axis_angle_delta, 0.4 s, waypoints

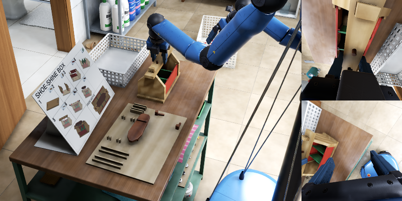R 397 -186 201, 42 4 -91, -56 -78 -30, 94. L 582 32 151, 6 -25 -97, 97 23 0, 43. Base. Camera -273 1386 1152, 44 -66 -61, -83 -56 1

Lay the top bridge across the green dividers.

right position: 0.0 0.0 0.0
left position: 0.0 0.0 -0.1; gripper: 6.0
base: 0.0 0.0 0.0
